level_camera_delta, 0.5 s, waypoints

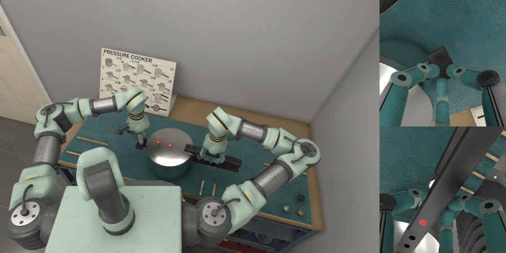R 151 805 523, 4 100 5, -29 6 -96, 23, tips 0 -30 147, 8 12 141, -7 12 141. L -160 833 622, 0 100 0, -97 0 26, 12, tips 0 15 146, 12 -7 147, -12 -7 147. Base. Camera 976, 5 76 64, 100 -7 0

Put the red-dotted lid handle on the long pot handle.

R500504500500500500486t500524490i493485492m507486492 L500500500500500500501t500501500i500500500m500500500 B500500500
